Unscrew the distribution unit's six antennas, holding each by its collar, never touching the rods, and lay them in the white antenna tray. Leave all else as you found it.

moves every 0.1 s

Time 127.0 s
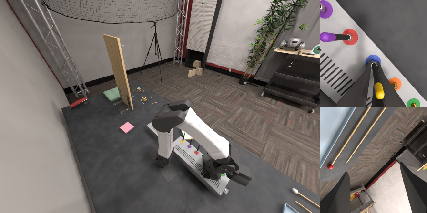C540 R651625243556569545481458588075 L560650326497592538599507490008

L480494494507412498500
L481494492507413499500
L483495489507413500500
L486496487507413500500
L488497485508412501500
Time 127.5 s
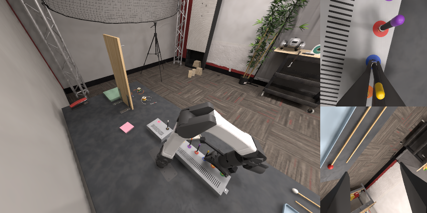C540 R651625243556569545481458588075 L560650326472592529573501568008

L491498484507412501500
L495499483506412499500
L500500483505412497500
L504501483505412497500
L507501484504414497500
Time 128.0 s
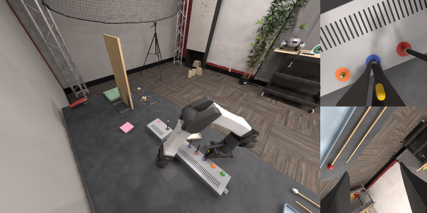C540 R651625243556569545481458588075 L559650324461592497477494597008

L508502486504426496500
L507502490503441496500
L504501493502462497500
L502499496500480498516
L501498496500491498500
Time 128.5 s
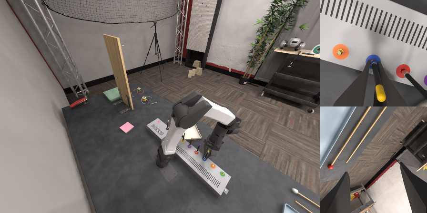C540 R651625243556569545481458588075 L559651323471593479424490564023

hold
L501498497499498498500
L500498498499502498500
L495496501498518502500
L491493505497539505500
L492491509495560507500
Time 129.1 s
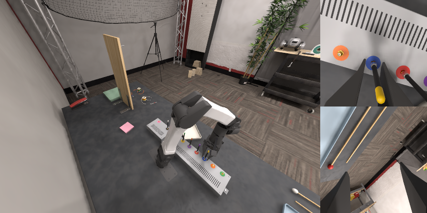C540 R651625243556569545481458588075 L558651323471593479425491566024

L496491513494575507500
L499494515494582506500
L501496517494584504500
L505495517495585503500
L510495516496586501500
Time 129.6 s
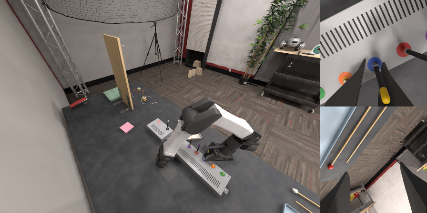C540 R651625243556569545481458588075 L558649324461592504495494600024

L514496514497587502500
L516498512497587502500
L516498510498587502500
L518499508498587502500
L519501505498587503500
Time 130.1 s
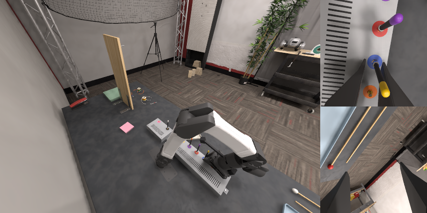C540 R651625243556569545481458588075 L560650325477592532584501555024

L520502502499588504500
L519505499498588505500
L518506496498587505500
L512508496496575504500
L506507496495558503500
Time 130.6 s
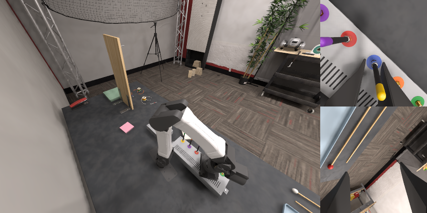C540 R651625243556569545481458588075 L560652326503593536596507474024

L502505498497537502500
L500503500498518501476
L499503500499507501500
hold
hold
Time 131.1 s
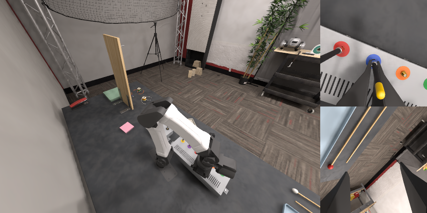C540 R651625243556569545481458588075 L560652326513594531581508442008

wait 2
L496498503503482498500
L494493505506463496500
L488493504506440496500
L482494503506423498500
L480494501506415497500
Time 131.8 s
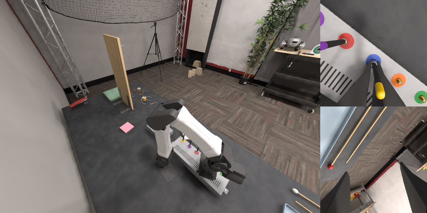C540 R651625243556569545481458588075 L560651326504593537596507472008

L480494498507413497500
L480494495507412498500
L482494492508412499500
L483495490507412500500
L486496487507412500500
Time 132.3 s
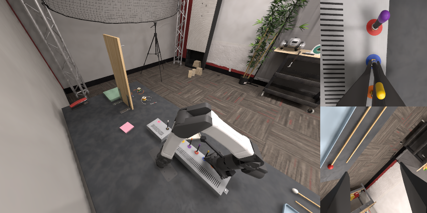C540 R651625243556569545481458588075 L560650326477592533585502553008

L488497486507412501500
L492498484507412502500
L496499484506412500500
L500500483505412497500
L504501483505412497500
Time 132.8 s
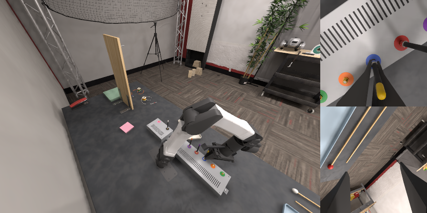C540 R651625243556569545481458588075 L559650324461592503496495600008

L507502484505414496500
L508502487504426496500
L507502490503441496500
L504501493502462497500
L502499495500480498516
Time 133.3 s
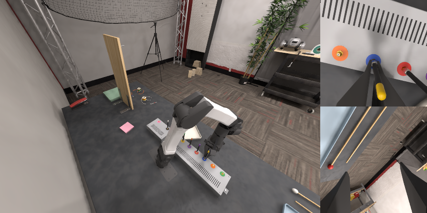C540 R651625243556569545481458588075 L559651323470593480427491567008

L501498496500491498500
hold
L501498496499498498500
L500498497499502499500
L495495501498519502500
L491492505497539506500
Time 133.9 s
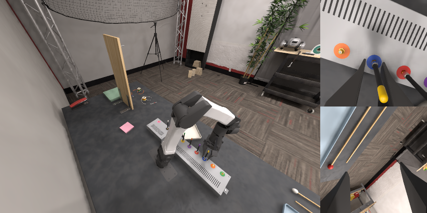C540 R651625243556569545481458588075 L559651323471593479423490563024

L491490509495560507500
L495491514494575507500
L497494516493582506500
L499495518494584506500
L505495517495585503500
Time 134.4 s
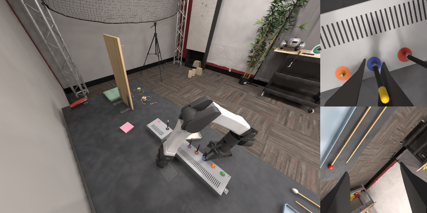C540 R651625243556569545481458588075 L558649323461592497476493597024

L512496516496586501500
L517497514496586501500
L518499512497587502500
L517499510497587502500
L518499508498587502500
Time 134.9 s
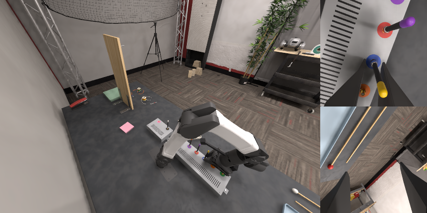C540 R651625243556569545481458588075 L560650325472592529572500570024

L519500505498587503500
L520501503499588503500
L519504499498589504500
L516506497498588505500
L512507496496575504500
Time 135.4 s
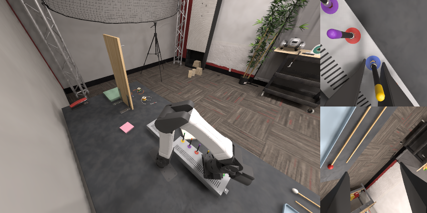C540 R651625243556569545481458588075 L560652326500593536598506482024

L507508496495559504500
L503505497497537502500
L500504498498518502476
L499504499499507501500
hold
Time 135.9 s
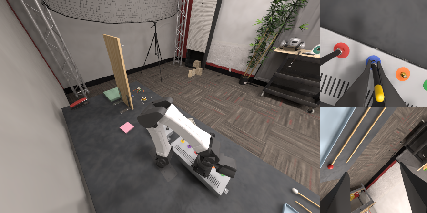C540 R651625243556569545481458588075 L560652326513594531580508441008

hold
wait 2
L497498502502482498500
L494494504505463495500
L488493503506440496500
L482495502506422497500
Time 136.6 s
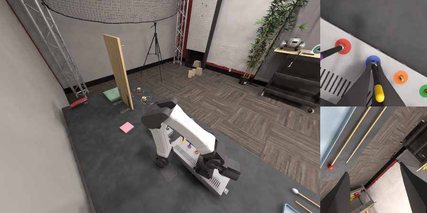C540 R651625243556569545481458588075 L561651326509593535590508457008

L480494500507415497500
L480494496506413497500
L481495493507412498500
L482495490507412499500
L484496488507412499500
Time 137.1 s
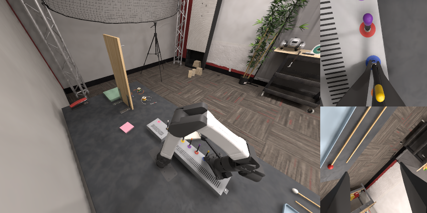C540 R651625243556569545481458588075 L560650326479591535589503545008

L486496486507413499500
L489497485507412500500
L492498483507412501500
L497499483506412499500
L501499483505412497500
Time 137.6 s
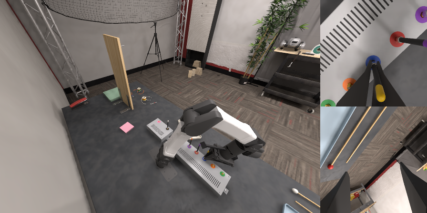C540 R651625243556569545481458588075 L559650325462592512524497597008

L506500483505412496500
L509501485505414496500
L509502487505425495500
L507502491504441495500
L505501494502462496500
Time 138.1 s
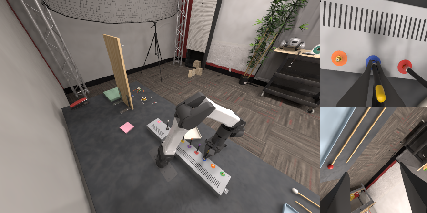C540 R651625243556569545481458588075 L558651323468593482433491573008

L503499497501480497516
L502498497500492498500
hold
hold
L500498498499502498500
L496495502498518502500
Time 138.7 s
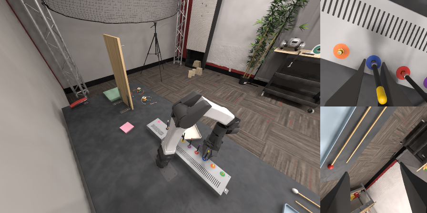C540 R651625243556569545481458588075 L559651323471593479423490563024

L491493506497539506500
L492491510495560507500
L495492513494575507500
L497493516493582506500
L499494517494585505500
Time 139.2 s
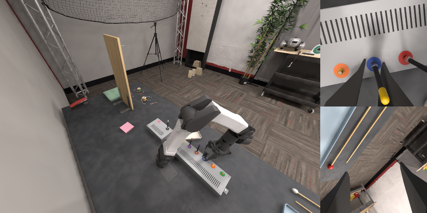C540 R651625243556569545481458588075 L558650324461592497476493597024

L505494517495586503500
L512495516496587501500
L516497514497587501500
L518498512497587502500
L517499510497587502500
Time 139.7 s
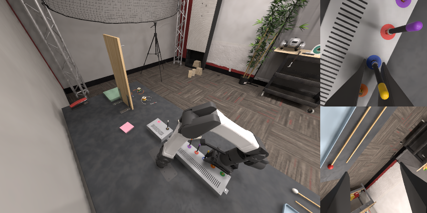C540 R651625243556569545481458588075 L559650325470592527565499576024

L519499507498587502500
L519501505498587503500
L520502502499588503500
L519504498498589504500
L517505495497588505500
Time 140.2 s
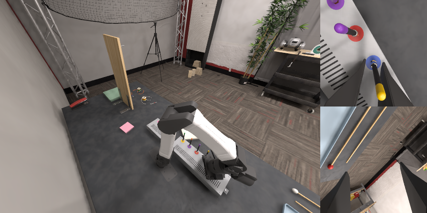C540 R651625243556569545481458588075 L560651326498593537599506491024

L512506495496575505500
L507506495496559504500
L503505498497537503500
L499504500499518502476
L499504501499507501500
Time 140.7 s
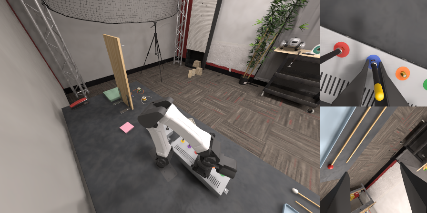C540 R651625243556569545481458588075 L560652326513594531581508442015

hold
hold
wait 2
L497498503502482497500
L494493505505463495500
L488493504506440495500
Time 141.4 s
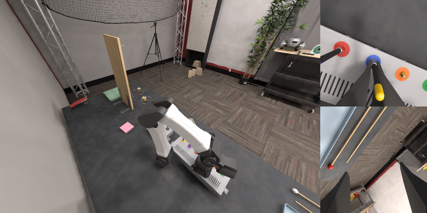C540 R651625243556569545481458588075 L560652326512594532584507446008

L482494503506422497500
L480494501507415497500
L480494497507412497500
L480494495507412498500
L482495491508412499500
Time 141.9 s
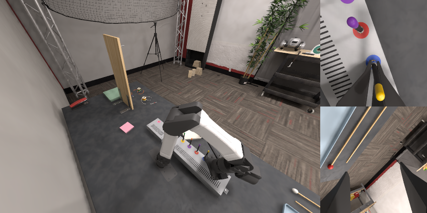C540 R651625243556569545481458588075 L560650326489592537598505518008

L484496489507412499500
L486496486507412500500
L489497485507412501500
L492498483507412501500
L496499483506411499500
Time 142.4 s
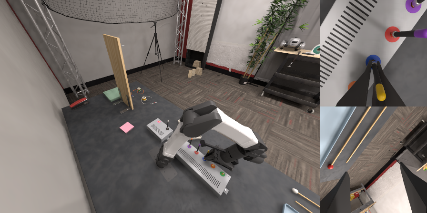C540 R651625243556569545481458588075 L559650325464592519543498590008

L500500483505411497500
L505501483505411496500
L508502484504413496500
L508502486504425495500
L507502489503440496500
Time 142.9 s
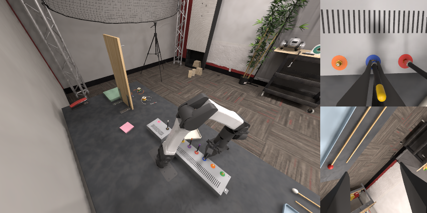C540 R651625243556569545481458588075 L559651323464593488450492586008

L505501493502462497500
L502499495500480498516
L501499496499491498500
L501499496499496498500
hold
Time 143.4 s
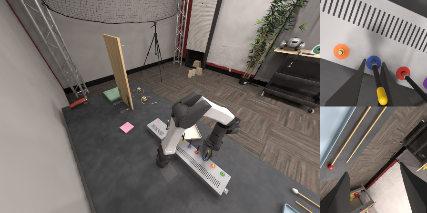C540 R651625243556569545481458588075 L559651323471593478422490562024

L500497497499502498500
L496495501498518502500
L491492505497538505500
L492490509495559506500
L495490513494575507500
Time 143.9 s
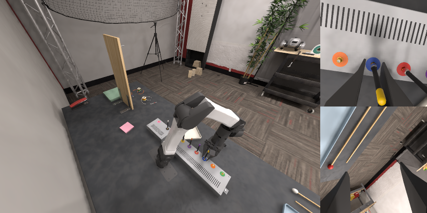C540 R651625243556569545481458588075 L558650323467593483436491576024

L498493516494582506500
L501494518494585505500
L505495518495586502500
L510496517496586501500
L513497515497586503500
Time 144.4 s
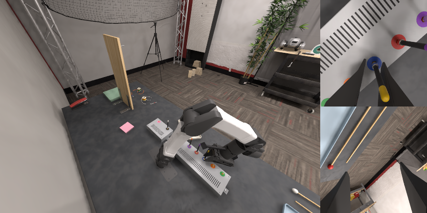C540 R651625243556569545481458588075 L559649325463592515530496595024

L515497514499585506500
L516496512504585508500
L519495511508585509500
L521496507511585507500
L523497504513585506500
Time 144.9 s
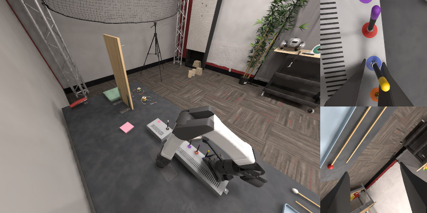C540 R651625243556569545481458588075 L560650326483588545595503531024

L525497500514586503500
L525497497514584501500
L521498496512573499500
L514499497509558497500
L508498499506536497500
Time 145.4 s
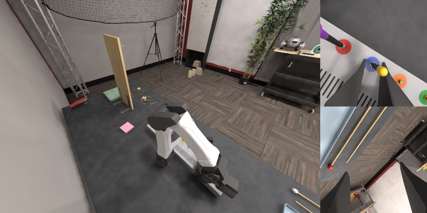C540 R651625243556569545481458588075 L562651326523583551587506451024

L502498502504518499500
L500498502
hold
L500499502502501499500
L500499502502501499500
L500499502502501499476
